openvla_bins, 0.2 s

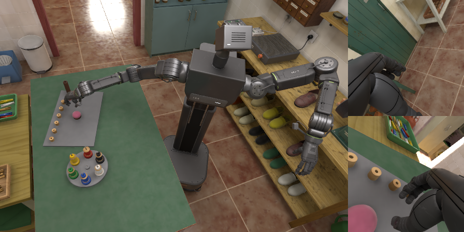R -609 -67 1328, -22 56 80, -95 -30 -5, 29, tips 13 18 104, 20 60 105, 5 60 105, -9 33 56, -18 33 50. L 533 202 969, -12 59 79, 18 -77 61, 81, tips 13 10 103, 18 -89 104, 3 -90 105, -11 -90 102, -24 -88 86. Base. Camera 1156, 12 -60 -79

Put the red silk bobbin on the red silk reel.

110 108 150 122 142 149 94 128 128 128 128 128 128 128 128 128 128 128 128 128 128 128 128 128 128 128 128 128 255 128 128 128 128 128 128 128 128 128 128 128 128 128 128 128 128 128 128
